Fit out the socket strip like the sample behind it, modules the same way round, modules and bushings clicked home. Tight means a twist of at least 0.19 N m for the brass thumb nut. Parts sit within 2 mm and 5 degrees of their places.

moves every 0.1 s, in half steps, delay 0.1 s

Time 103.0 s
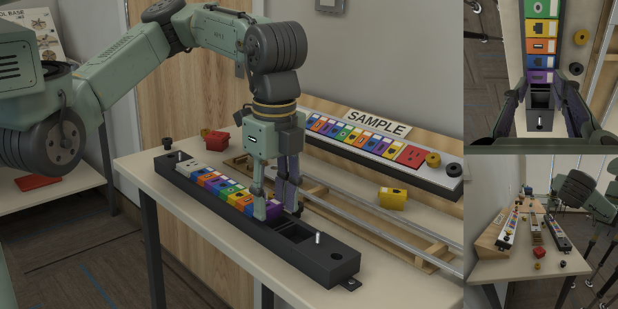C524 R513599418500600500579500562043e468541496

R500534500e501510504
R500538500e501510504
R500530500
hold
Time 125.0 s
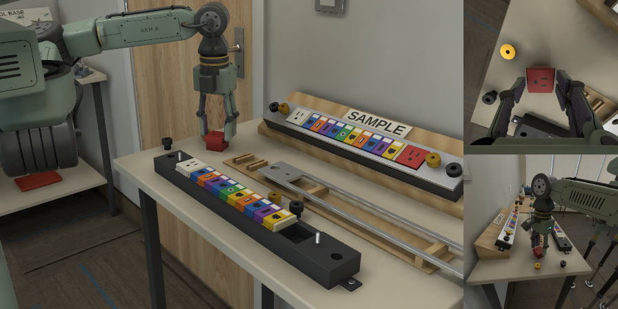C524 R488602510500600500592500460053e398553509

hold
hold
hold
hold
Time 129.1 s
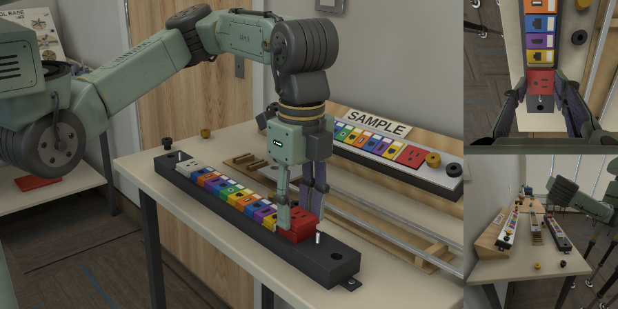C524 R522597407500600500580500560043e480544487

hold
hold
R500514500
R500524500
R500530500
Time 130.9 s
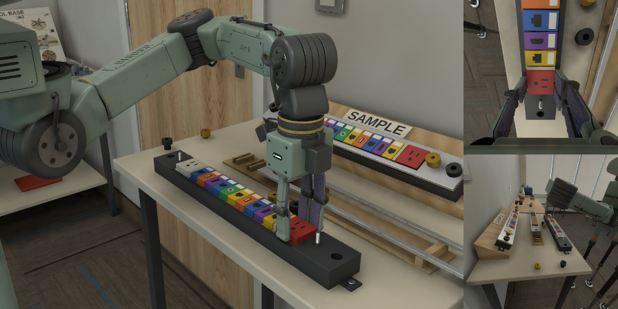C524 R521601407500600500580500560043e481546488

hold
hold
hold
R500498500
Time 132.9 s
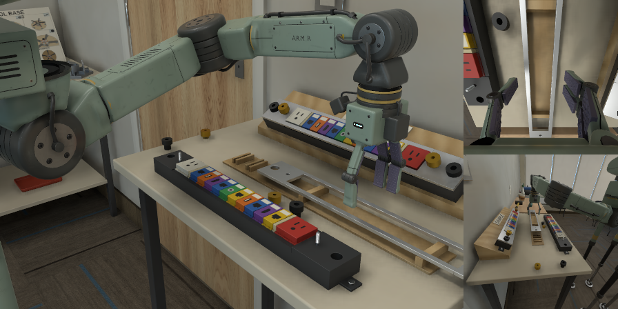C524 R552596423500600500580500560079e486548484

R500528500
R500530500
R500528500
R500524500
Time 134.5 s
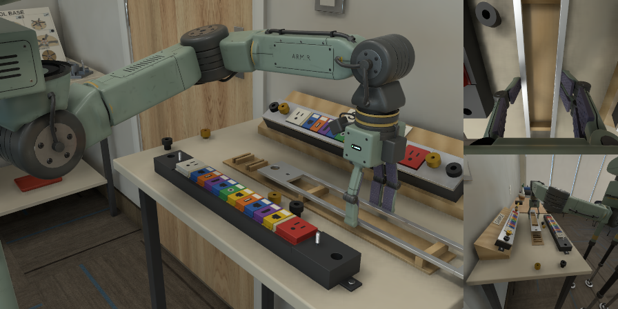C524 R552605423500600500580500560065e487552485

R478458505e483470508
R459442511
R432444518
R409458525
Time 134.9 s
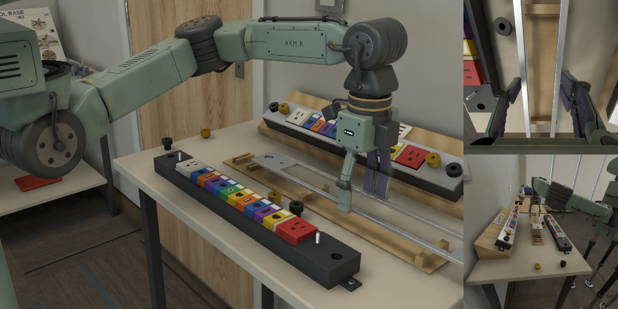C524 R548597424501600500580499560065e483548487

R390476530e422486557
R382490531e416492557
R378498532e413500553
R378500532e409506552
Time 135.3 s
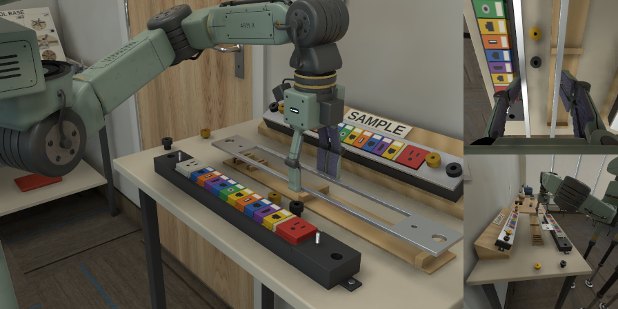C524 R527592430501600500580499560065e468545497

R392502529e415508543
R413506523
R438510515
R461512510
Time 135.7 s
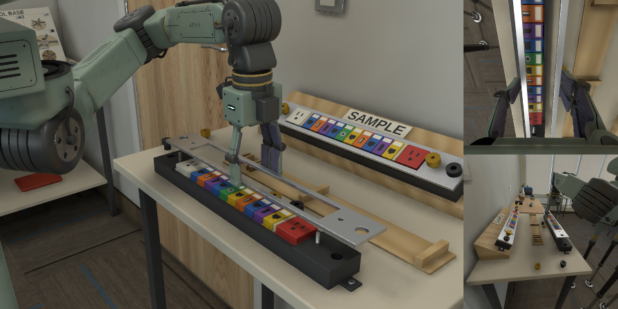C524 R504592435501600500580499560065e450547506

R480510504
R494506501
hold
hold
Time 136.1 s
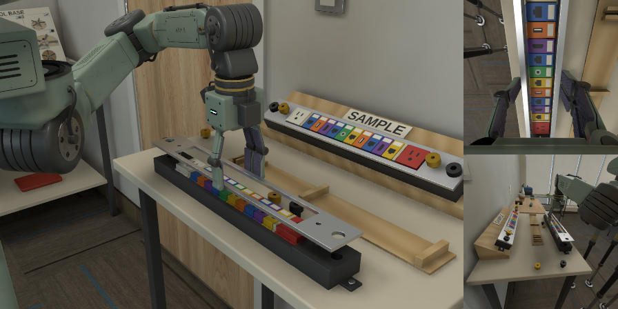C524 R499594437500600500580500560065e446548508

hold
R500504500
R500508502502500502500
R500512502
R500514500
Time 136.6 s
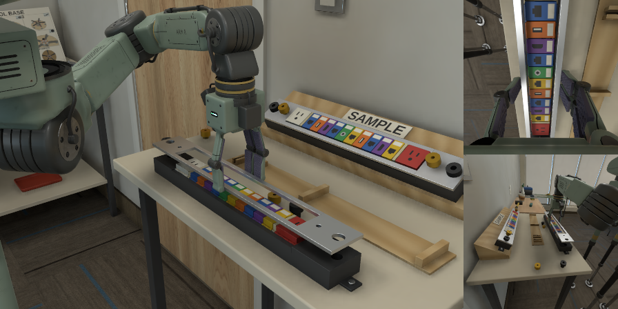C524 R499596437500600501580500560065e446549508

R500516498
R500516500
R500516500
R500512498
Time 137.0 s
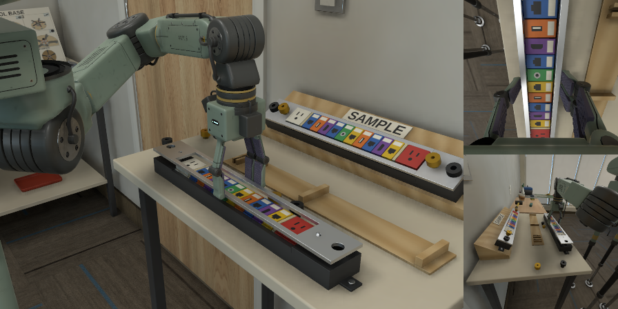C524 R499600437499600501580500560065e447551509

R502506500
R502502502
R500502502
R498500502
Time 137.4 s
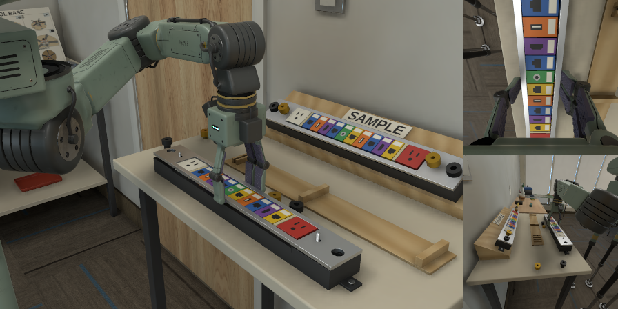C524 R499601437499600501580500560065e447552509

hold
R498498500
R500500498
hold
R502500498
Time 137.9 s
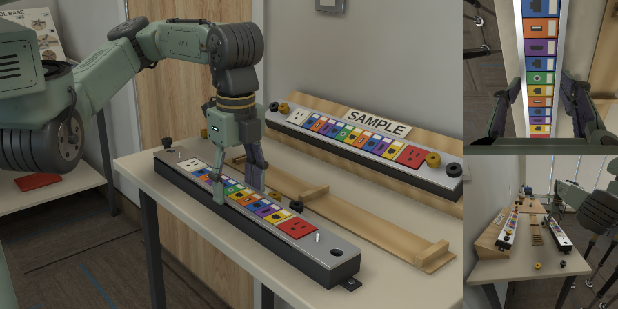C524 R499601437500600501580500560065e447552509

R502500500
R500502500
R500504500e498494500
hold
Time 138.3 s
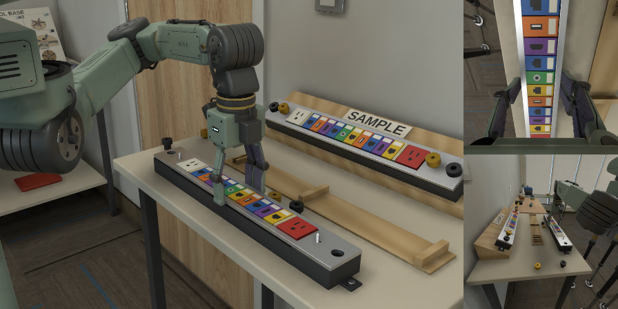C524 R499602437500600500580500560065e447552509

hold
hold
R500502500502500502512
hold
hold
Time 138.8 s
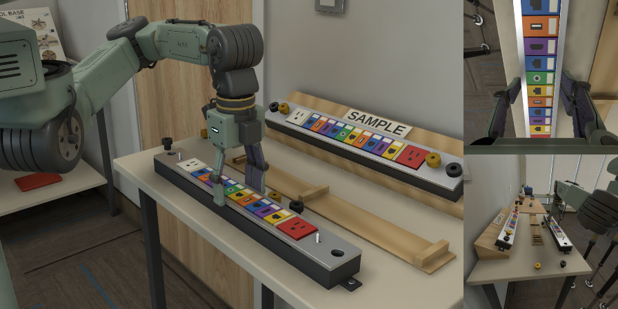C524 R499602437500600500580500560065e446552509

hold
hold
hold
R500494500
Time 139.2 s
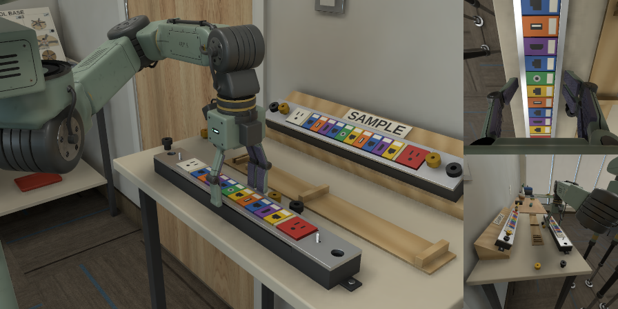C524 R499602437499600501580500560077e447551509

R500484500
R500476500500500500461
R500474500
R502480502500490500500
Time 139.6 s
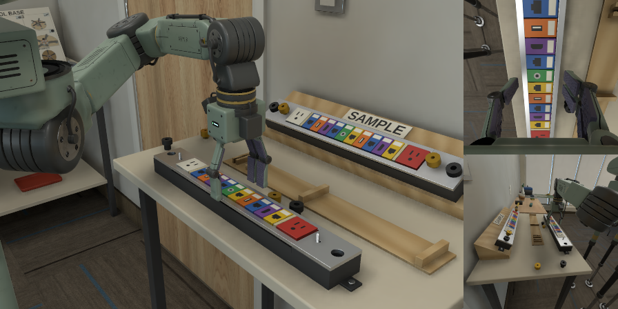C524 R499598437499600501580500560072e447549508

R509490504500476500500
R522498510500454500500e495476495
R533500513498430500500e496466491
R542500516500408498500e498460488
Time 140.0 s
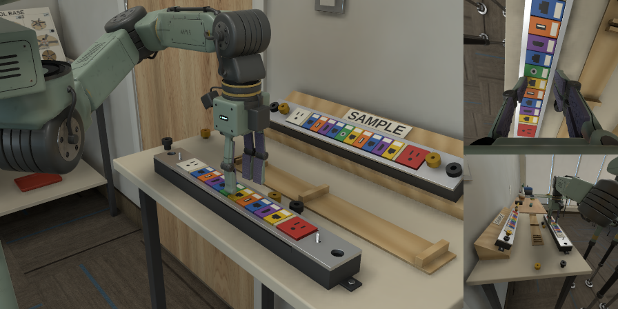C524 R502597438499600501563500577042e446547508

R546500517500392498500e501460485
R546500517500394498500e512490491
R545500517500402498500e515498495
R535504513500422498500e511492494
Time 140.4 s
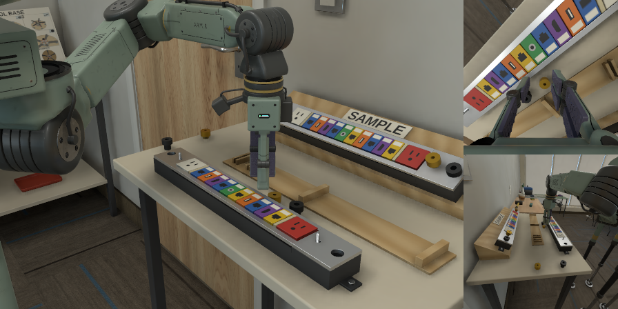C524 R512597441500600500495500600038e447540505

R522510510500446498500
R511512504500470500500
hold
R502502500
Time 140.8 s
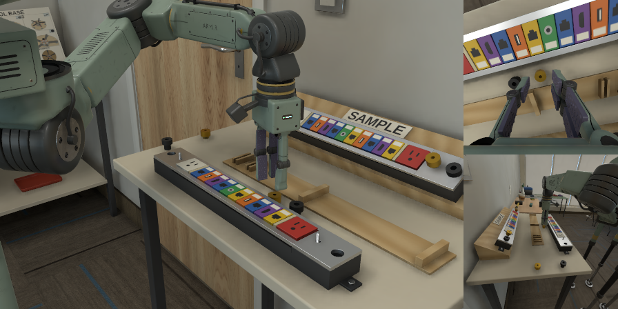C524 R516598443500600500462500592038e449539504

hold
hold
R500508500
R500518500
R500526498
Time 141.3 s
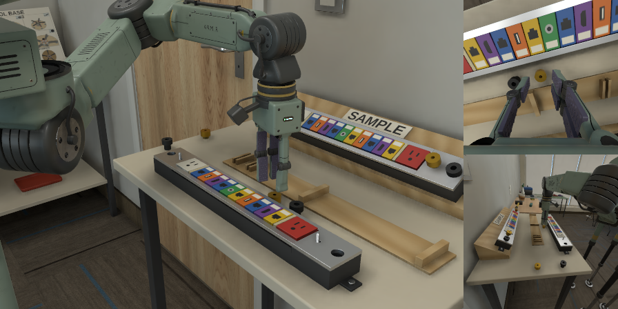C524 R516600443500600500462500593038e449540504

R500530498
R500528500
R500524500
R500516500
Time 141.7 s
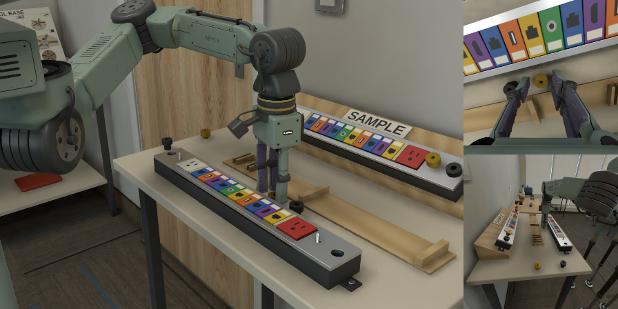C524 R516606443500600500462500593038e450543505

R500510500500500500474
hold
hold
hold
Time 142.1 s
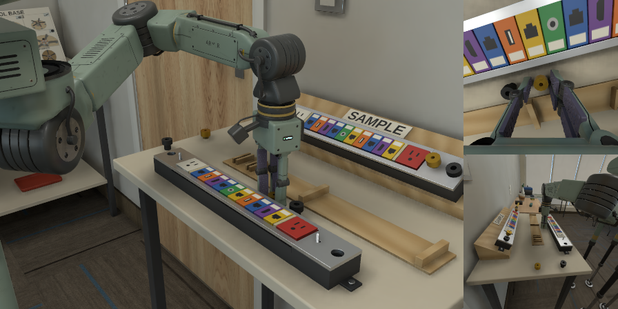C524 R516607443500600500462500593028e451544505

hold
hold
hold
hold
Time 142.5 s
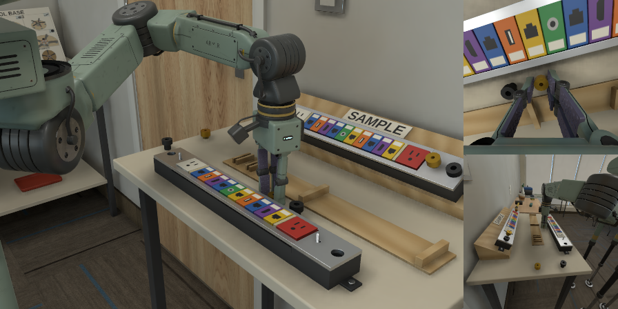C524 R516607443500600500462500593022e450544505

hold
hold
R500498500
R500490498500498500500e497486497
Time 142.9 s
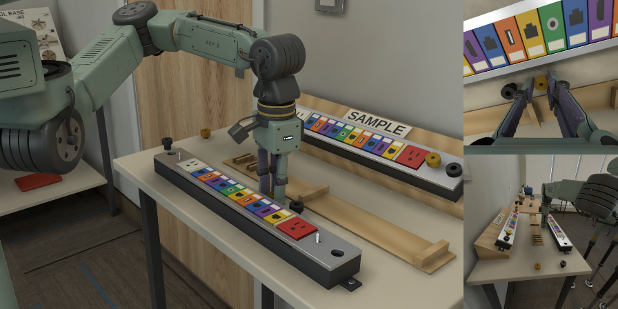C524 R516607443500600500462500593022e450543505

R501476494500494500500
R507452476500480500500e518486488
R512436452500462500500e541488479
R520430422500436500500e568484463
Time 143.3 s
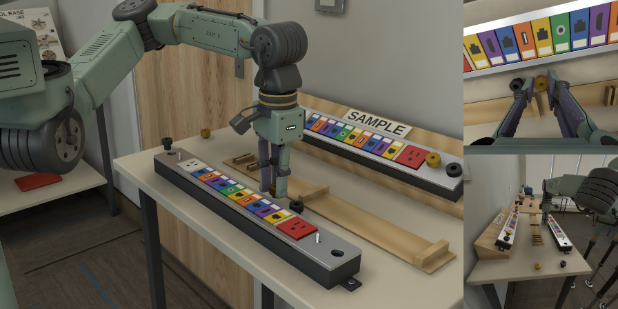C524 R517600440500600500453500588022e451541504

R525440399502418500500e591486448
R531460385500406500500e597482435
R534480380500400500500e597488426
R531494387500404500500e584486425
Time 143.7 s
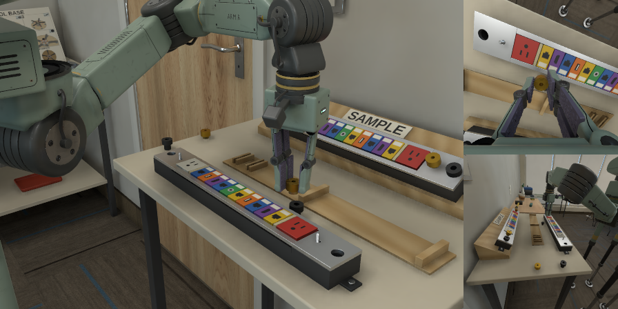C524 R524589416500600501408499538022e474536490

R526502400500418498500e567490433
R520508428498440498500e550508455
R511512457498462498500e533518475
R506512482498480498500
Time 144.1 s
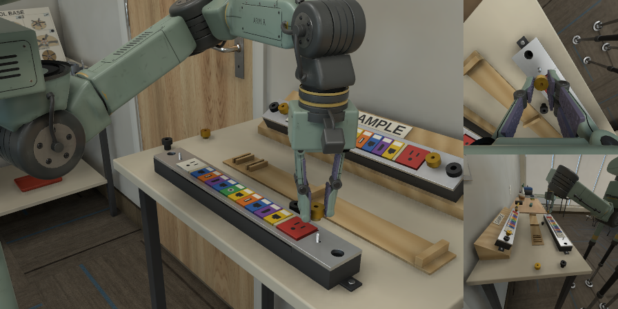C524 R528590400500600500400500494022e485537479

R503508493
hold
hold
hold
R500506500
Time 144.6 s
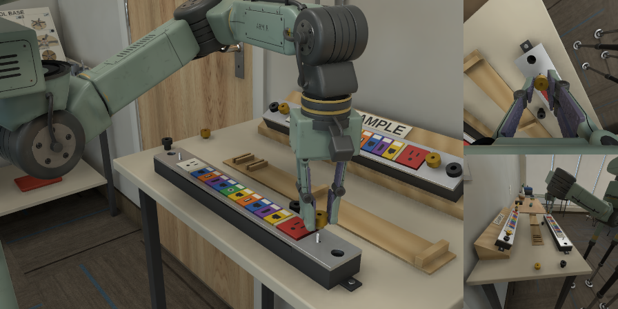C524 R528591399500600500400500490022e486537479

R500512500
R502514500
R500512498
R500512500
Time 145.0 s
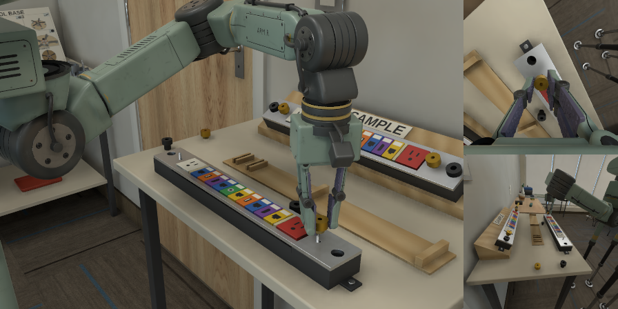C524 R528594399500600500400500491022e486539479

R500514500
R500518500
R500522500
hold
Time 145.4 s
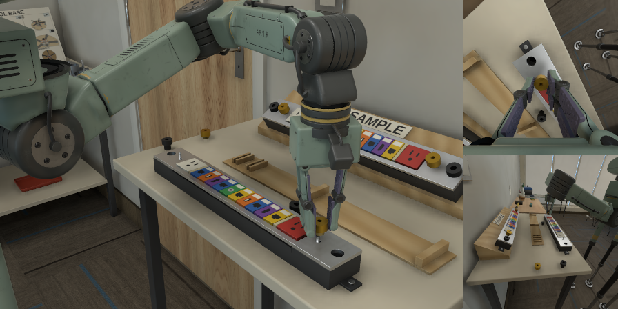C524 R528594398501600500400501490022e487539479

R500524502500508502500
R500524502500550502500
R500524500500596502500e511536506
R500524502502620500500
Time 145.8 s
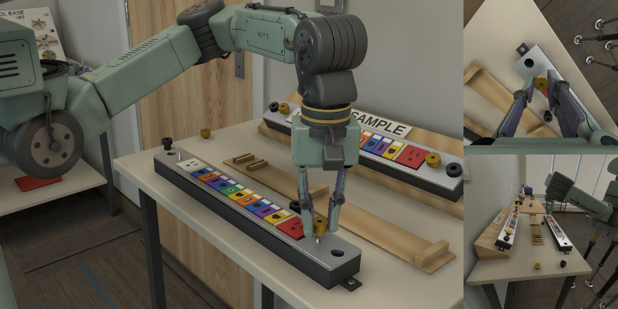C524 R528594398501600500401501513022e487541479

R500524502502626500500
R500524502500626502500e515550503
R500524502500626502500e513544501
R500504500500626500500e508528500
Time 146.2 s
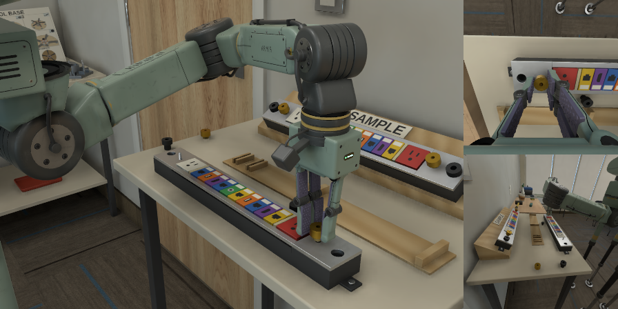C524 R528597399500600500458500591022e491551479

R500502500500626498500e500502500
R500502500500628500500e500504502
R500502500500626500500e498498502
R500502500500624500500e498494500
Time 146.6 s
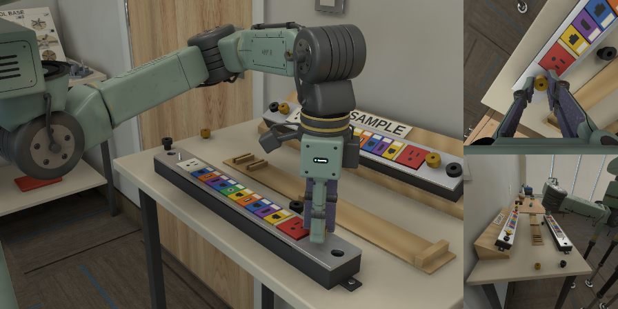C524 R528597398500600500546500589022e491552479

R500502500500622500500
R500502502500622500500e498502502
R500502502500624500500e497494503
R500502502500624500500e500506502
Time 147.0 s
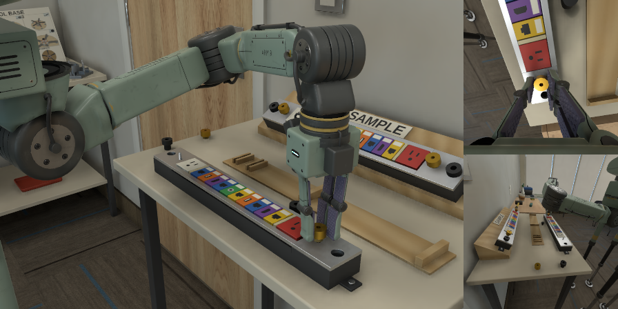C524 R528597399500600500595500532022e491552479

R502502502500626500500e498494500
R502502502500622500500e498500502
R502502502500622500500e500506502
R502502502500624500500e498500502
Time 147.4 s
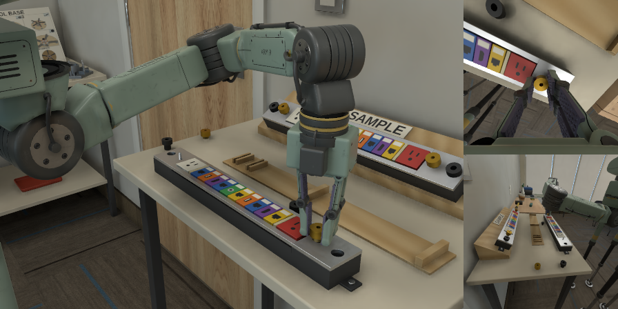C524 R528597399500600500584500446022e491552480

R502502502500626500500e500506502
R502502500500626500500e498494500
R502502500500622500500e498494500
R502502500500624500500e504510499
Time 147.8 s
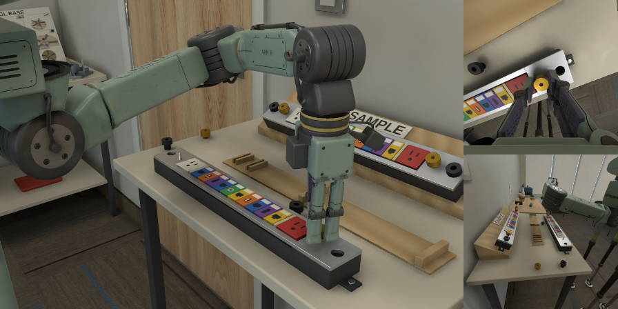C524 R528597399500600500499500400022e491551480

R502502500500626500500e509526496
R502502500500624500500
R502502500500616500500e509530496
R502502500500576500500
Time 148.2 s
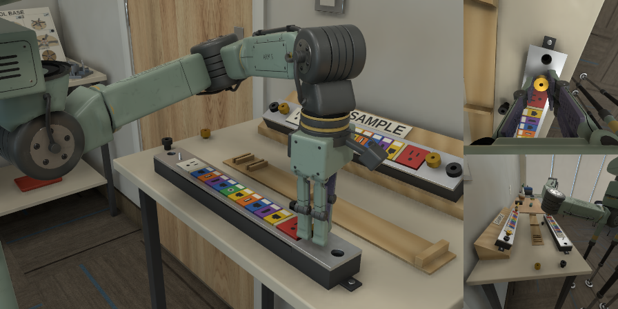C524 R528597399500600500422500437022e493557479

R502502500500530500500
hold
hold
R502502500500500500510
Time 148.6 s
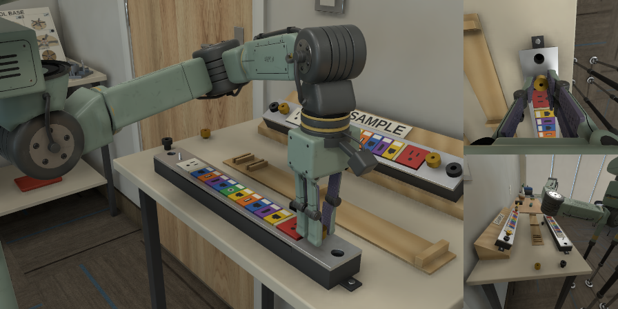C524 R528597399500600500415500448022e493558479

hold
hold
hold
R500500500500490500500
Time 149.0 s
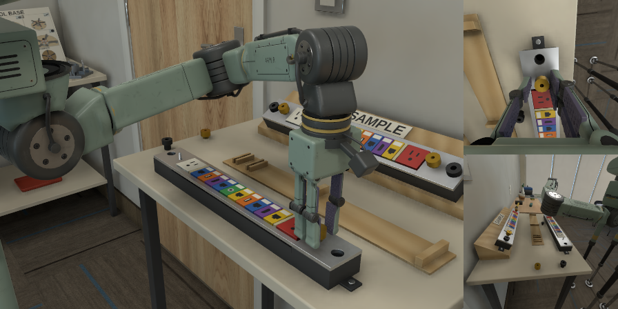C524 R528597399500600500415500448032e493558479

R500498500500450500500e495484503
R498496500500404500500e489462504
R498496500500380500500e478432505
R498498500500376500500e477432505
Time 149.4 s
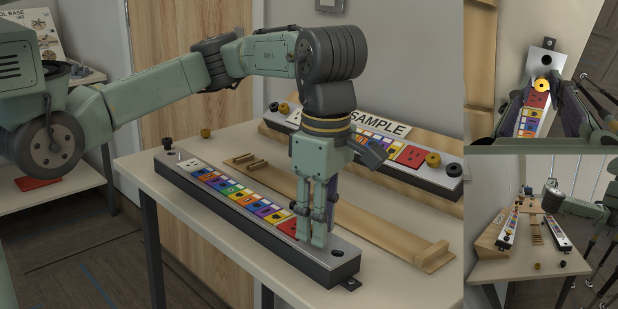C524 R528597399500600500456500410032e491551479

R500500500500374500500
R500500500500378500500
R500500500500376500500
R500500500500376498500e487468499
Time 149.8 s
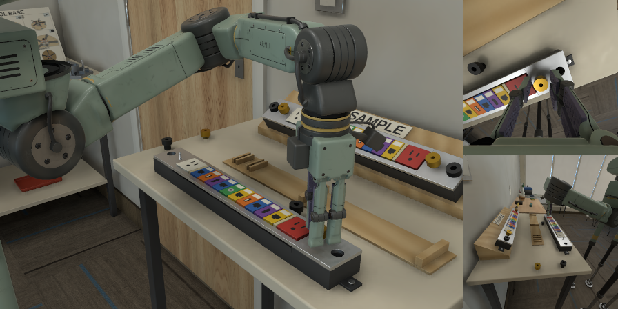C524 R528597399500600500542500409032e488543479

R500500500500374500500
R498500500500376500500e498496500
R500500498500376500500e502508502
R500500498500374500500e504512501
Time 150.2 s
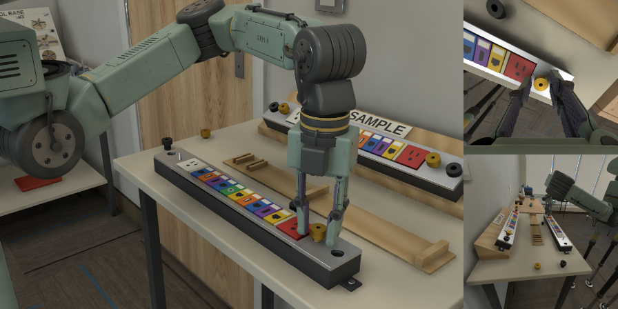C524 R528597399500600500594500466032e487540479

R500498500500374500500
R500500500500376500500e500504502
R500500500500376500500e502506502
R502502498500378500500
